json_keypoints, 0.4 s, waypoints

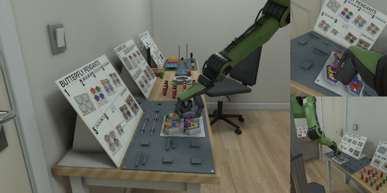R 274 -335 44, 8 14 -99, 89 -46 0, 1, tips 17 35 106, 19 56 107, 7 45 63, -10 42 56. Base. Camera 658 392 421, -28 -90 -32, -95 31 -6
{"arm": {"points": [264.8, -351.9, 162.6, 264.5, -329.8, 44.2, 283.2, -339.6, 44.2], "thumb": [17.5, 34.7, 105.7], "index": [18.6, 56.5, 107.4], "middle": [6.7, 45.1, 63.2], "ring": [-10.0, 42.4, 55.7]}, "base": [0.0, 0.0, 0.000]}

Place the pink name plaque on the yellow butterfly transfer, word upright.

{"arm": {"points": [263.5, -352.7, 160.3, 263.7, -331.0, 41.9, 281.6, -340.4, 41.9], "thumb": [17.5, 38.7, 104.7], "index": [19.6, 51.5, 104.4], "middle": [6.8, 44.3, 63.8], "ring": [-10.0, 43.4, 55.7]}}
